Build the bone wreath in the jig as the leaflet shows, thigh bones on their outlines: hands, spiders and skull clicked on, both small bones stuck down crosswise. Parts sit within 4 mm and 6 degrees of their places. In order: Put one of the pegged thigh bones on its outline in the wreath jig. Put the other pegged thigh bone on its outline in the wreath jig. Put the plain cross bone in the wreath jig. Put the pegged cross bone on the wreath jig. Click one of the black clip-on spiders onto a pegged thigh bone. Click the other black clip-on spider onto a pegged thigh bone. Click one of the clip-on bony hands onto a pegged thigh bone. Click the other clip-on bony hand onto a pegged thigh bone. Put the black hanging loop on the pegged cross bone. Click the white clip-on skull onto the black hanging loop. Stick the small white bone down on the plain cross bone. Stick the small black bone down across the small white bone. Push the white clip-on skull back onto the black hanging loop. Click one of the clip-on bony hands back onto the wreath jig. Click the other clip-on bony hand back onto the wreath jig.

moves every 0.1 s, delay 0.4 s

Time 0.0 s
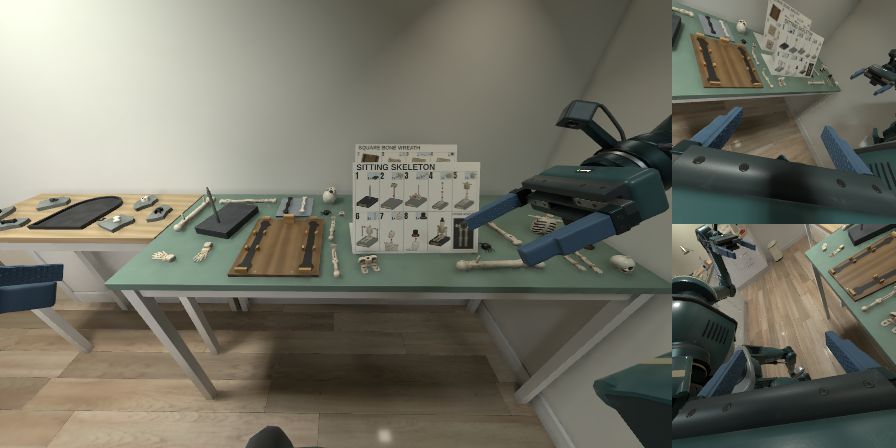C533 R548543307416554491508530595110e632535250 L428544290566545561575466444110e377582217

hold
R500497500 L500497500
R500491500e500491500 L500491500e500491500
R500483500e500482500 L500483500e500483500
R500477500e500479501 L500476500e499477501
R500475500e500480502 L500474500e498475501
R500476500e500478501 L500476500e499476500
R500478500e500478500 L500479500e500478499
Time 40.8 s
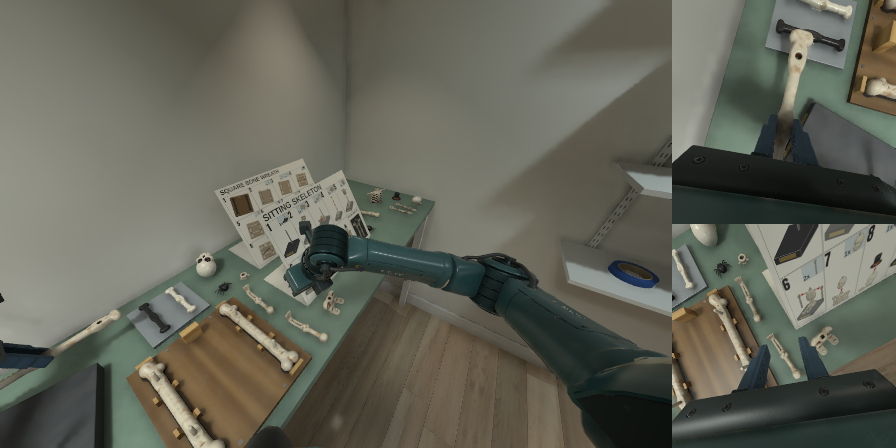C533 R479606342468587538577500564041e570574316 L350622310524590538585500447020e372572222

L553497497500501500500
L552496497
L552496497
L553497497500501499500
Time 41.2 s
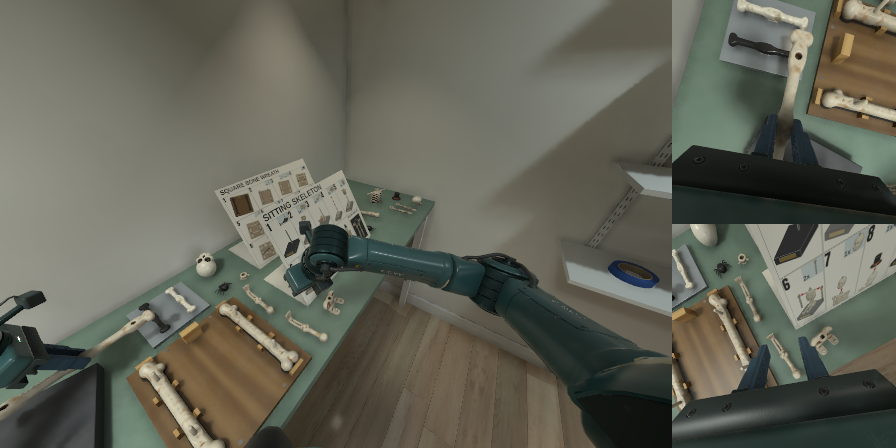C533 R480606342468587538577500564041e570574316 L373620308524590537584500446020e371569213

L553496497
L552496497500501500500
L552496497
L553496497499501500500e514528520
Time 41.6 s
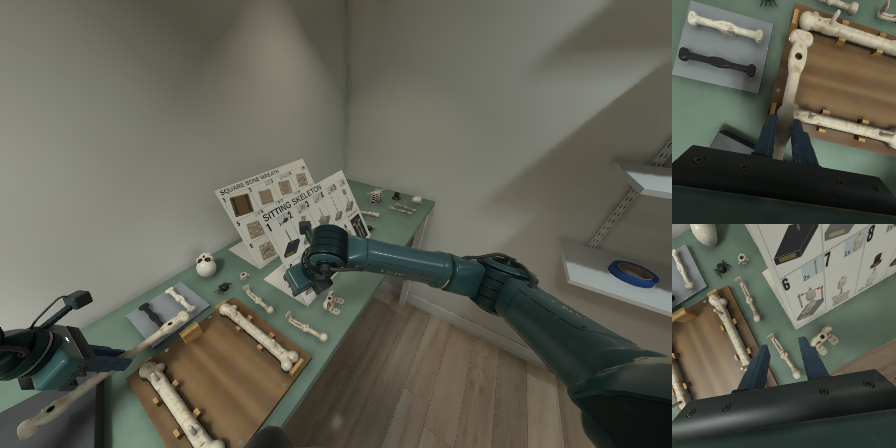C533 R479606342468587538577500564041e570574316 L396619306524590537584500445020e371569212

L553496496
L553496496500501500500
L551497497
L545502497500501500500
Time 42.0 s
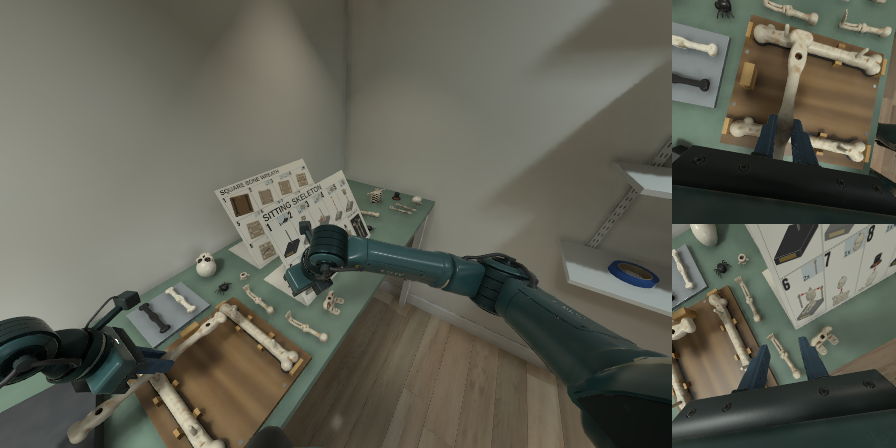C533 R479606342468587538577500564041e570574316 L419617305525590537583500444020e374576217

L536508497
L521513498
L507513499
L501510499
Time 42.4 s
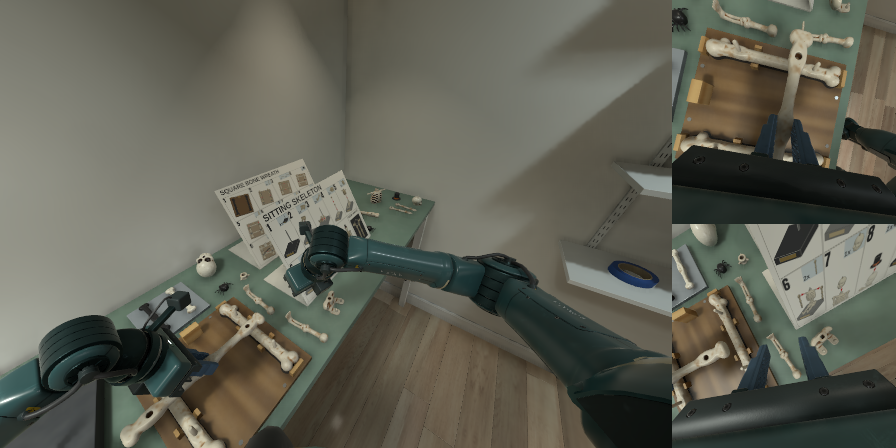C533 R479606342468587538577500564041e570574316 L441616303525590536583500444020e382588228

L500505500
hold
hold
hold
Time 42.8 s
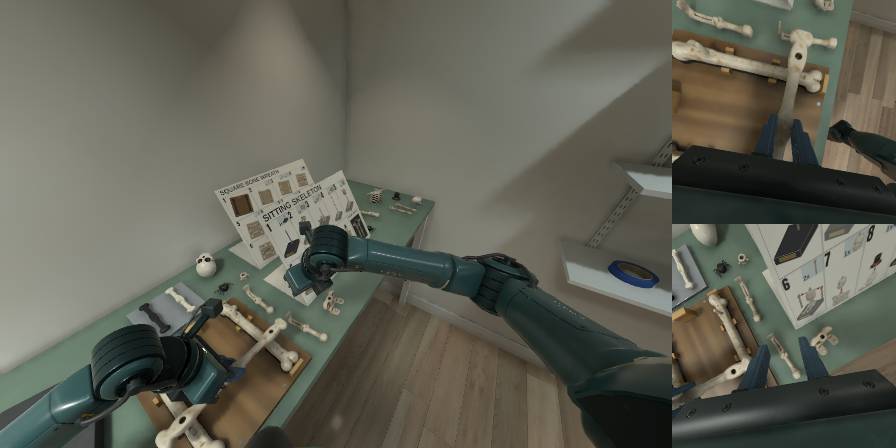C533 R479606342468587538577500564041e570574316 L451620303525590536582500443020e387594232

L499505500
L499510500501500501500
L500511500
L500509500
L500510500
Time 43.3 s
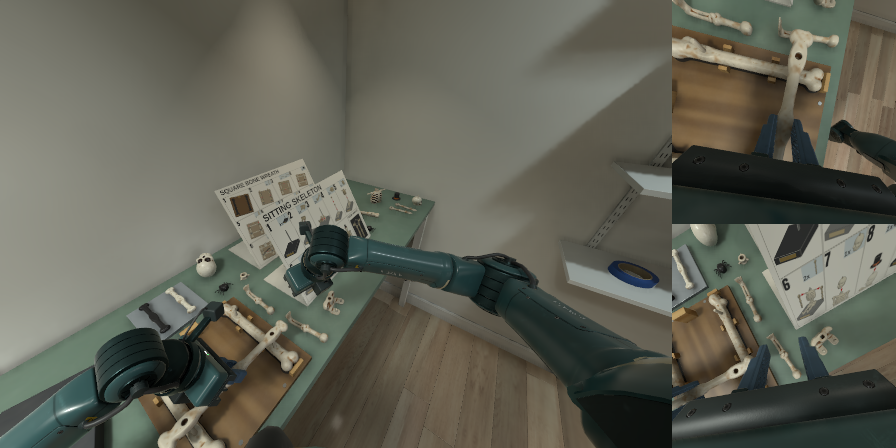C533 R479606342468587538577500564041e570574316 L451622303525590536582499443020e388594232

L500513500
L500514499
L500511500
L500506500
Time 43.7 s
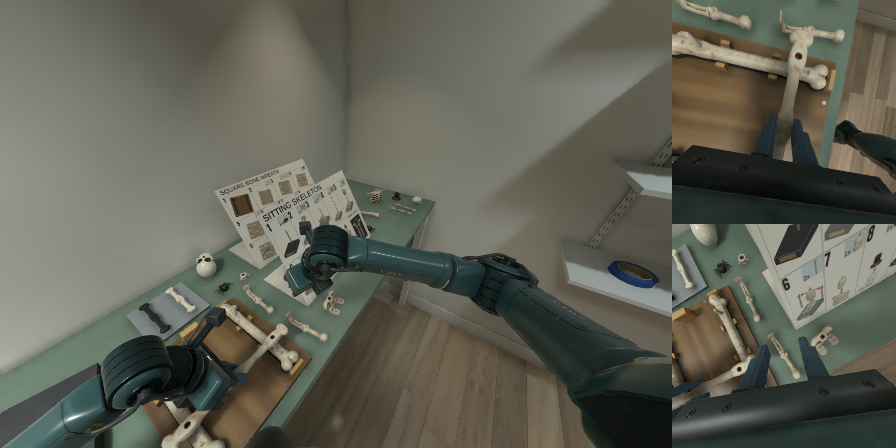C533 R480606342468587538577500564041e570574316 L451626303524590536582501443020e388595230

hold
hold
L500501499500500500518
hold
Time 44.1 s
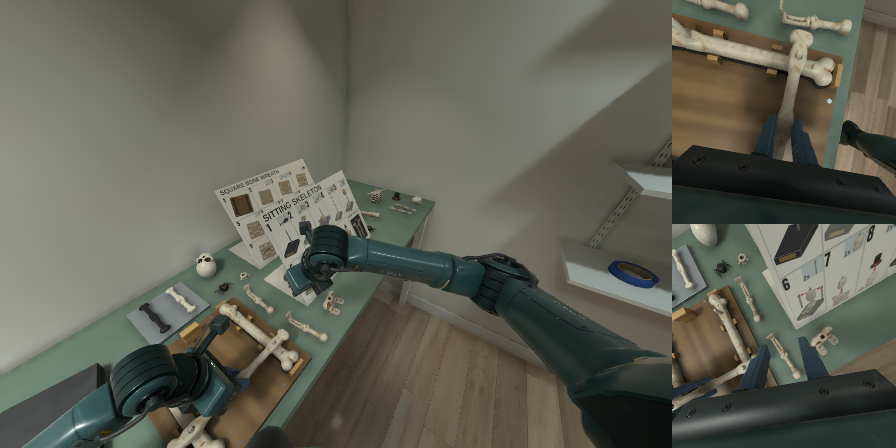C533 R480606342468587538577500564041e570574316 L451631303524590536582501443020e389596228

L500501500
hold
hold
hold
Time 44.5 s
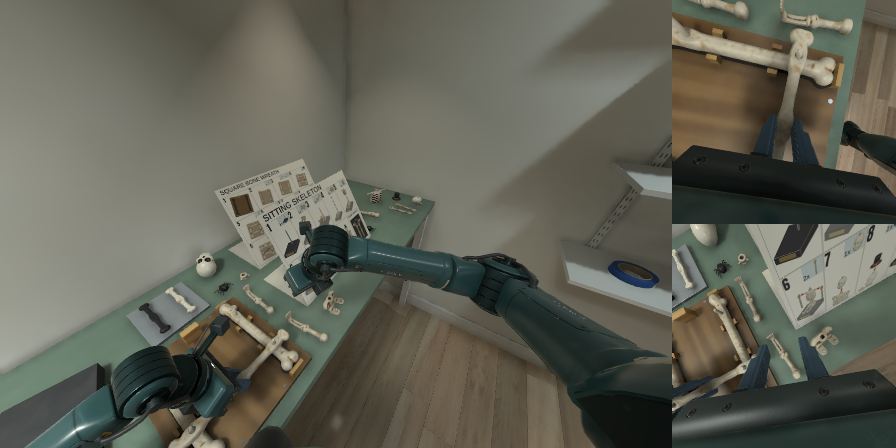C533 R479606342468587538577500564041e570574316 L451632303525590537582501443026e389596228

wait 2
R515501506 L500486500
R531502512501501500500 L500470501
R543503516501502501500 L501459501
R548504518500502501500 L501455501499500500503
R551504520501502501500 L500451501
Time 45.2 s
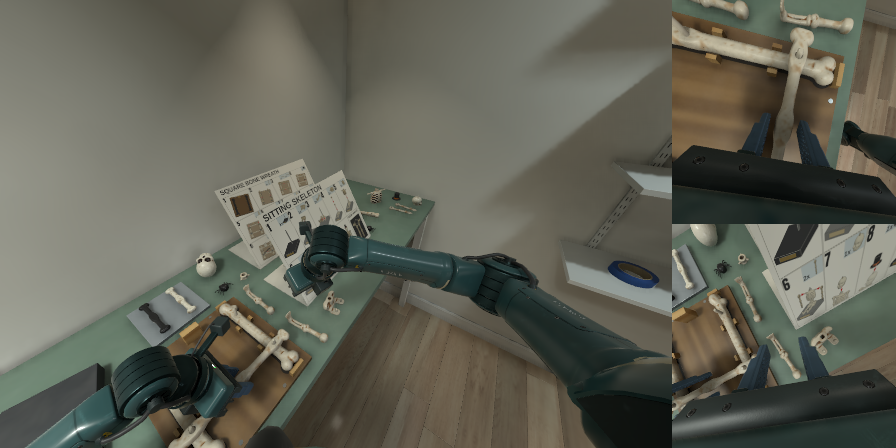C533 R479606342468587538577500564041e570574316 L451632303525590537582501443038e389596228

R552504520501502500500 L500448501500500500503
R552504520501502500500 L501447500
R551504520501502501500 L500447500e494472533
R551504520501502501500 L500447501e486456532
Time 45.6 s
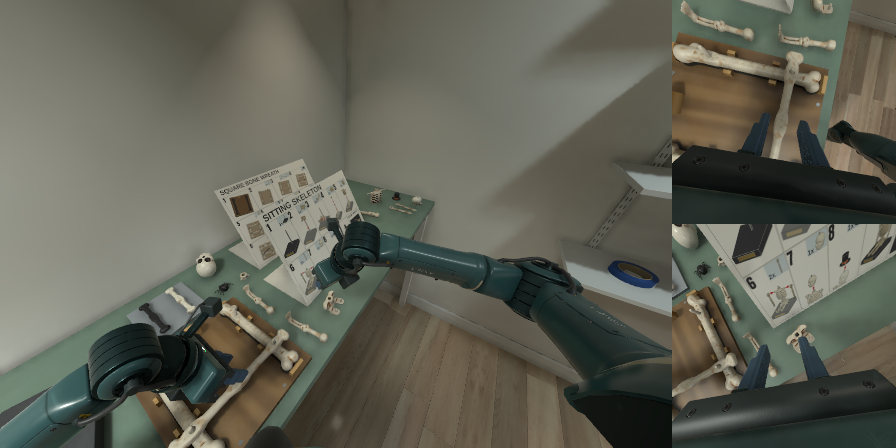C533 R496607348468586540579500562041e586573311 L451616303525590536582501443041e387593234

R552503520501502500500 L500448501500500500504e483448527
R552503520500502500500 L500453501e488451521
R551503520500502501500 L500459501e490457514
R551504520501503501500 L500470501e493465508
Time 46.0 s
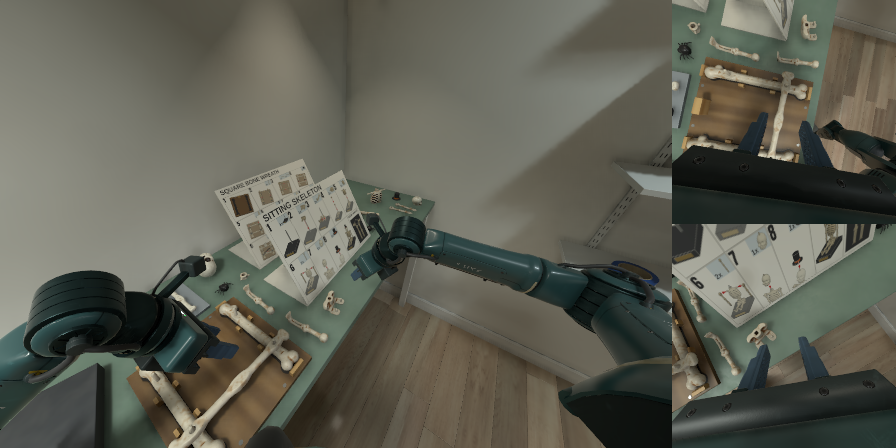C533 R518609357469585542580500560041e603568302 L451593303525590537582501443044e386585248

R551504519 L500481500e495475503
R551503519501502500500 L500491500e496488500
R551503520501502500500
R551504520501502500500
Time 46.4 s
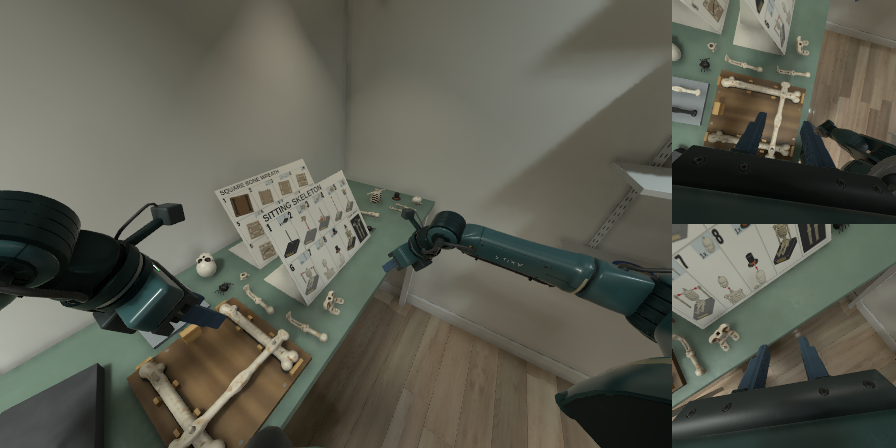C533 R540610366469585544582500557041e614562293 L452573303524590537582501443048e380564257

R551504519501502501500
R551504519501502501500
R551504519501502500500
R551504519501502500500
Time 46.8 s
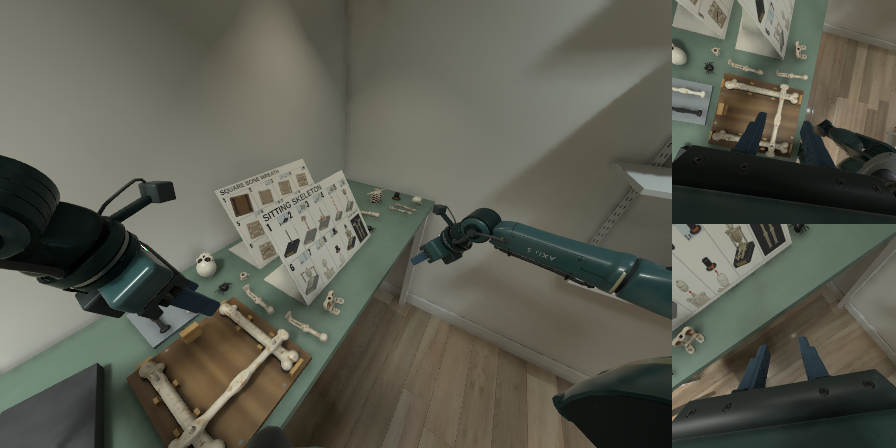C533 R562612375470584546584500554041e619558287 L452568303525590536582501443048e379557258

R549504519501502501500
R545504518501502500500
R540503515501502500500
R529502511
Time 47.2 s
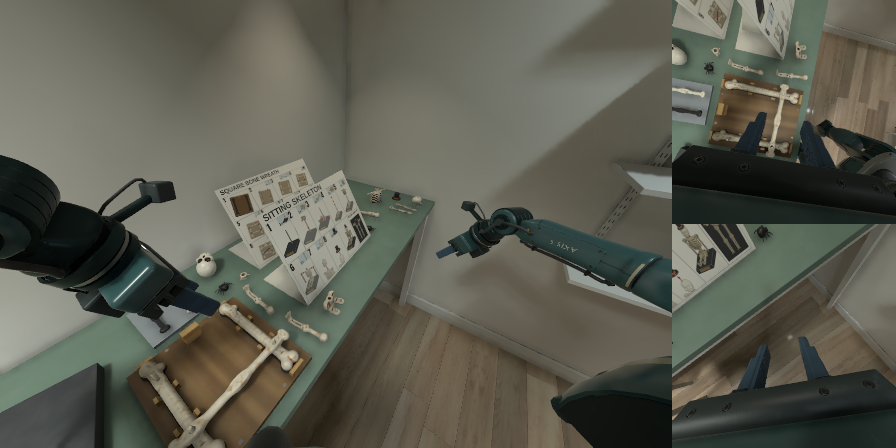C533 R584614384471583548586500552041e620558286 L452568303525590536582501443048e379557258

R518501507
R508501503
R504500501
hold
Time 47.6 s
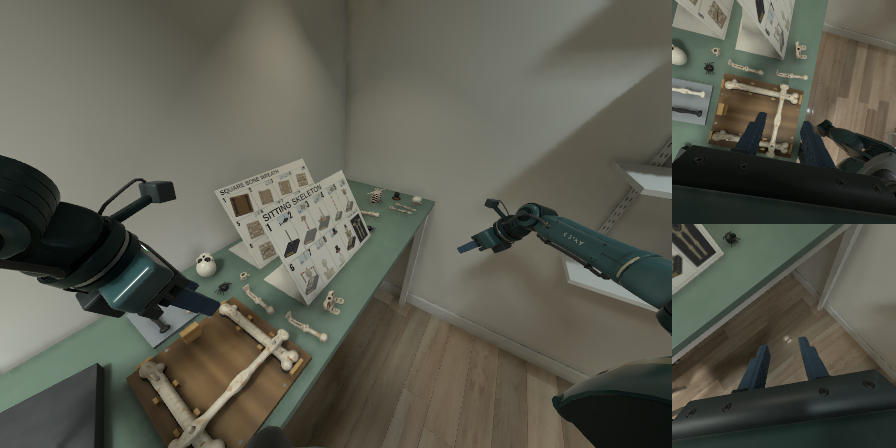C533 R604615392471582550587501549041e617560290 L452568303525590536582501443048e379557258

R500500500500501500500
hold
hold
hold
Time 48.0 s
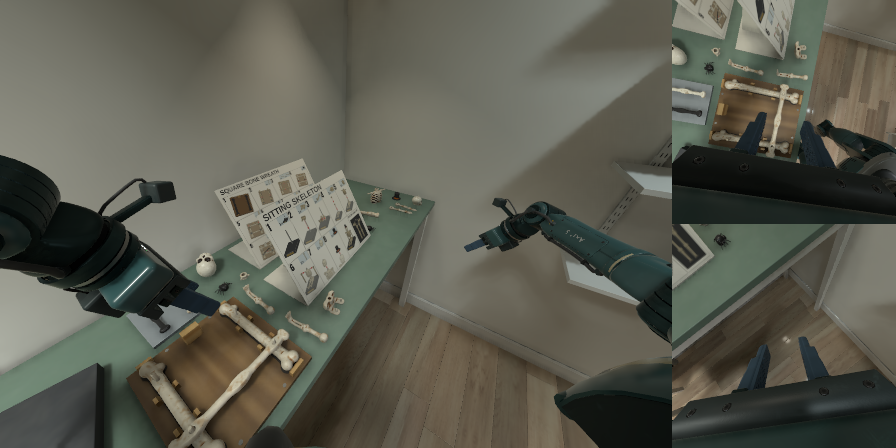C533 R609615394472582550587500549041e615561292 L452568303525590536582501443048e379557258

B501498502
B502495506
B503491511
B504488515
B506484519
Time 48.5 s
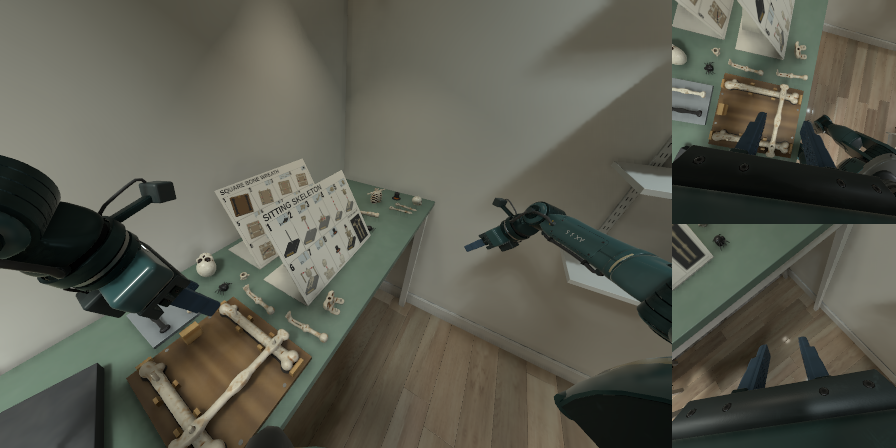C533 R609615394472582550588500548041e615561292 L452568303525590536582501443048e379557258

B508480523
B509477527
B510474531
B511472534
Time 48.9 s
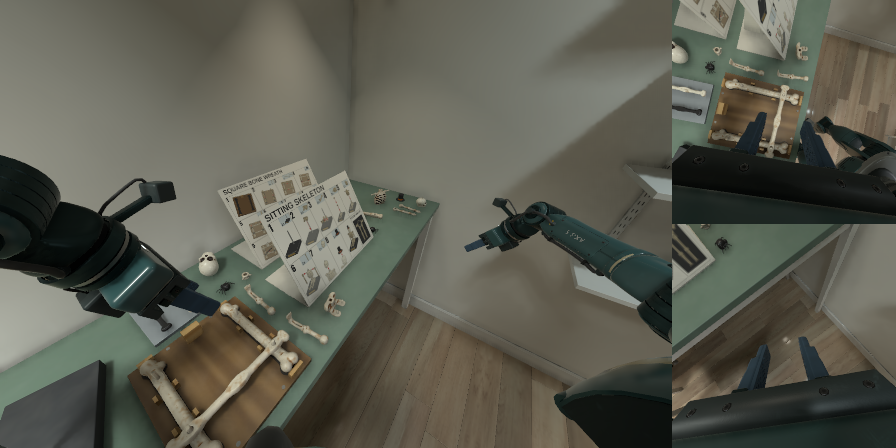C533 R609615394472582550588500548041e615561292 L452568303525590536582501443048e379557258

B512470537
B513468539
B514465542
B514464544
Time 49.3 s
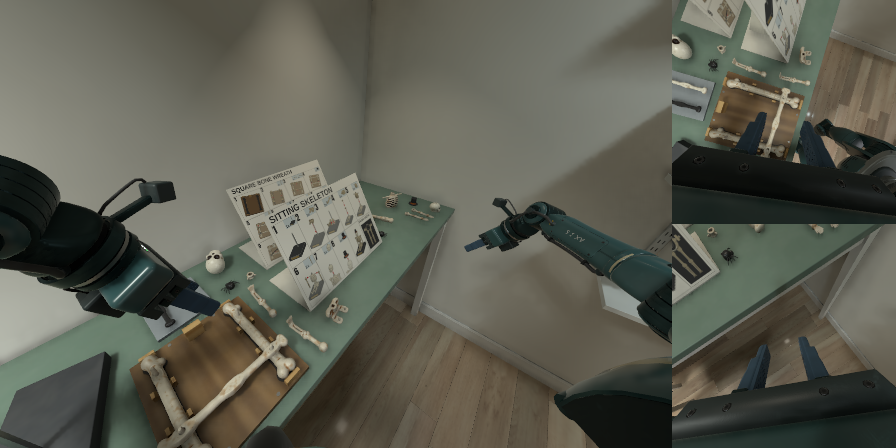C533 R609615394472582550588500548041e615561292 L452568303525590536582501443048e379557258

B515463545
B515462545
B516462546
B516462546
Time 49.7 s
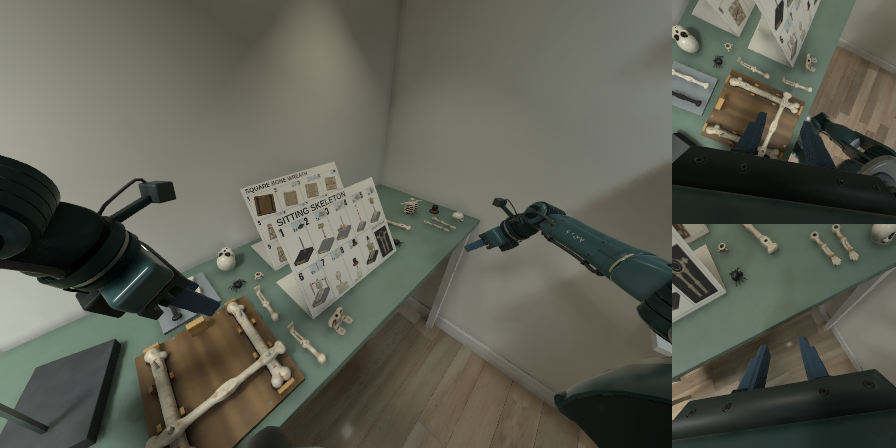C533 R609615394472582550588500548041e615561292 L452568303525590536582501443048e379557258

B515462546
B515462545
B515464544
B514465542
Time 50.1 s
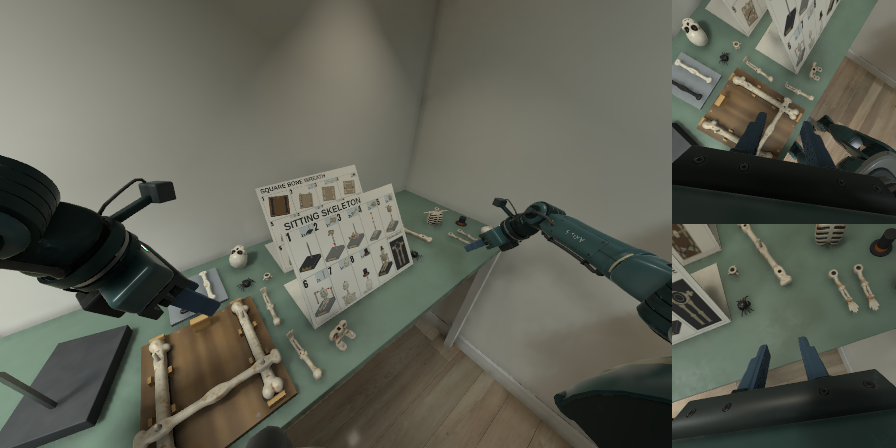C533 R609615394472582550588500548041e615561292 L451568303525590536582501443048e379557258

B513467541
B512468538
B512471535
B511473532
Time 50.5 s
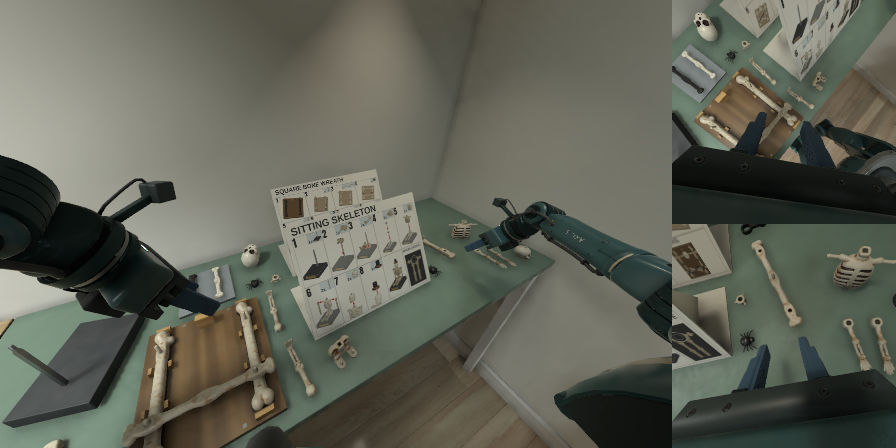C533 R609615394472582550588500548041e615561292 L451568303525590536582501443048e379557258

B509476529
B508479525
B506483521
B505486516
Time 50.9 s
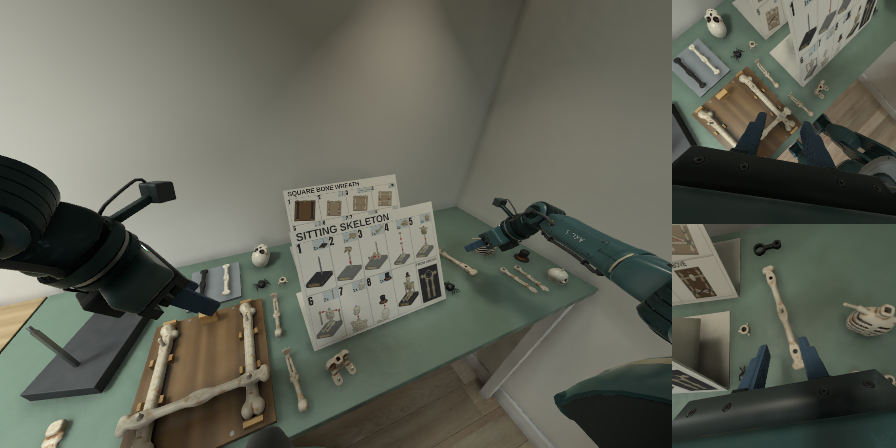C533 R609615394472582550588500548041e615561292 L451568303525590536582501443048e379557258

B504490512
B503493508
R500500500
hold
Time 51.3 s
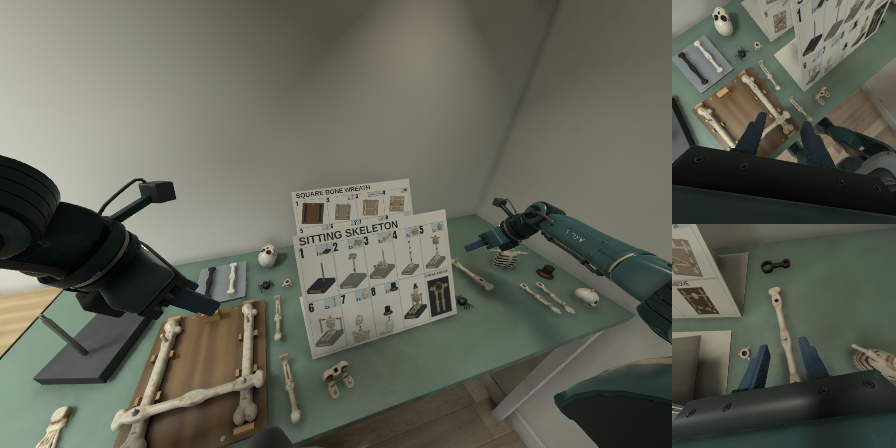C533 R609615394472582550588500548041e615561292 L451568303524590536582501443048e379557258

hold
hold
hold
R499511502
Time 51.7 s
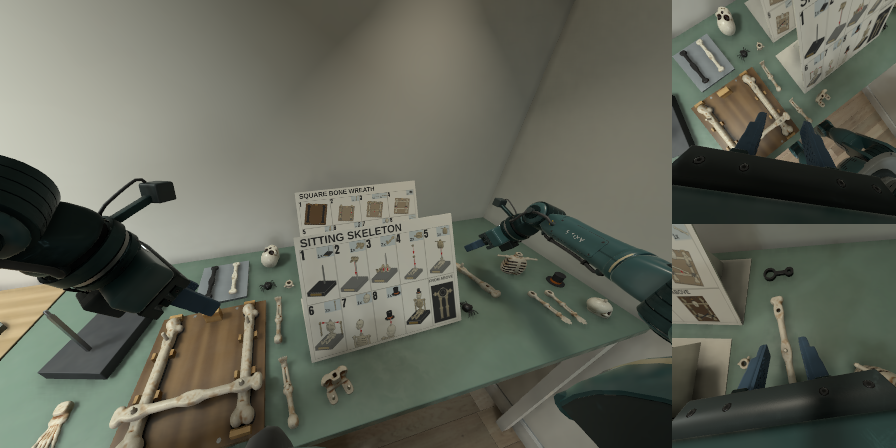C533 R609616394472582550588500548041e615561292 L451568303525590536582501443048e379557258

R497520503
R496520503
R498514502
R499508501
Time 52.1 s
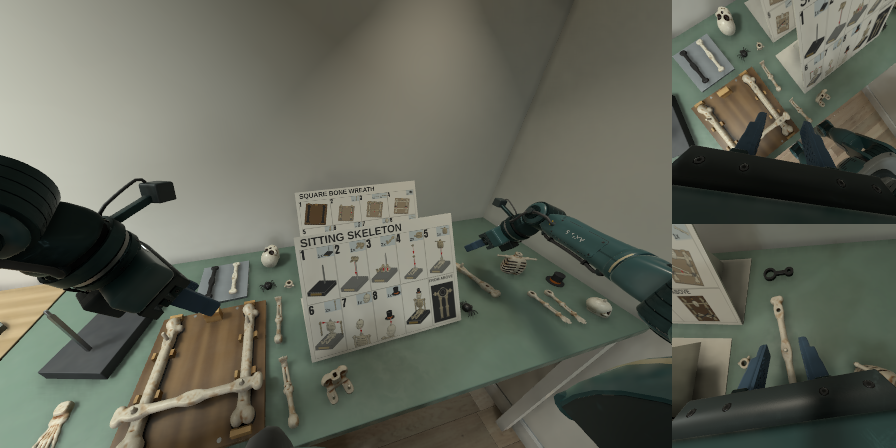C533 R609615394472582550588500548041e615561292 L452568303525590536582501443048e379557258

hold
hold
R500500500
hold
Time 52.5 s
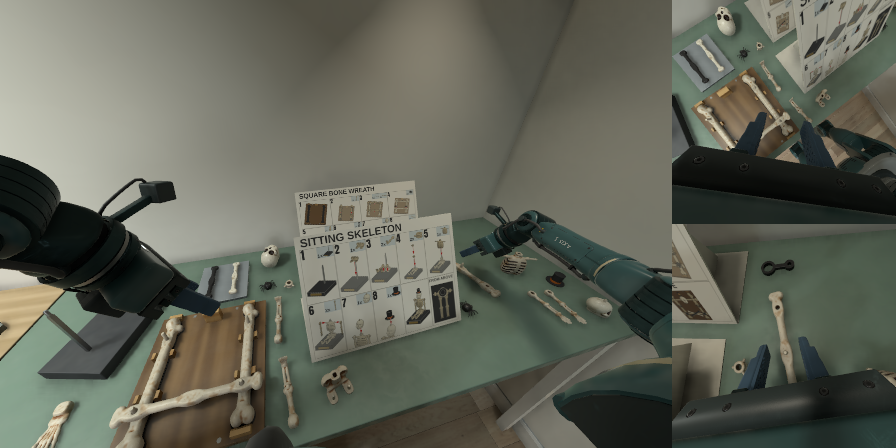C533 R608623395472582550588500548041e612564294 L452568303525590536582501443048e379557258

hold
R498514500
R496528499501500500500
R496532499
R498528499
R499523499
